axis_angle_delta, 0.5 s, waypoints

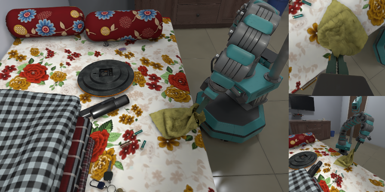R 596 265 166, 9 -24 -97, -94 -34 0, 3. Camera 1035 641 771, -34 -62 -70, -87 49 -1

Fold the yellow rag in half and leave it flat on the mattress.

position: 1.1 0.6 -0.3; rotation: 0.37 0.08 -0.93 6.1; gripper: 0.1
